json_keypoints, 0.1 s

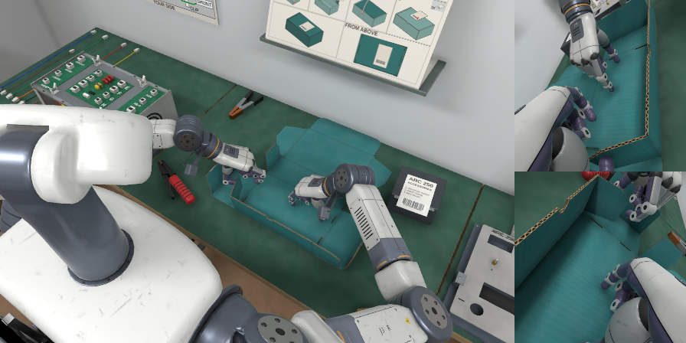R 530 -46 16, 1 0 -100, 4 100 0, 51, tips 15 2 124, 15 91 125, 6 44 73, -10 40 65, -21 39 59. L 492 128 60, 7 -14 -99, -47 87 -15, 30, tips 16 -16 107, 16 -78 107, 6 -43 75, -10 -40 66, -22 -39 60. Base. Camera -25 -306 913, 51 39 -77, 55 -83 -5
{"right": {"points": [528.9, -46.1, 136.1, 528.8, -81.1, 16.0, 531.3, -10.4, 16.3], "thumb": [14.6, 1.8, 123.8], "index": [14.5, 91.4, 124.8], "middle": [6.4, 43.7, 72.6], "ring": [-9.6, 39.9, 65.2], "little": [-21.4, 39.1, 58.6]}, "left": {"points": [482.9, 144.0, 178.3, 479.8, 149.2, 55.9, 503.3, 105.9, 63.6], "thumb": [16.1, -15.6, 107.1], "index": [16.1, -77.5, 107.5], "middle": [6.1, -43.5, 74.8], "ring": [-9.9, -40.1, 66.4], "little": [-21.5, -39.1, 60.1]}, "base": [0.0, 0.0, 0.000]}

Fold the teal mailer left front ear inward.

{"right": {"points": [528.3, -47.9, 124.0, 527.3, -82.6, 4.0, 529.5, -13.5, 4.0], "thumb": [15.5, 2.9, 124.1], "index": [15.4, 90.8, 125.2], "middle": [6.4, 43.7, 72.8], "ring": [-9.7, 39.9, 65.3], "little": [-21.0, 38.8, 57.9]}, "left": {"points": [479.9, 115.8, 183.3, 477.8, 121.2, 60.9, 493.6, 75.1, 68.6], "thumb": [14.8, -16.1, 106.5], "index": [16.2, -77.9, 107.8], "middle": [6.1, -43.4, 74.4], "ring": [-10.0, -40.2, 66.0], "little": [-21.2, -39.1, 59.7]}, "base": [0.0, -0.1, 0.000]}
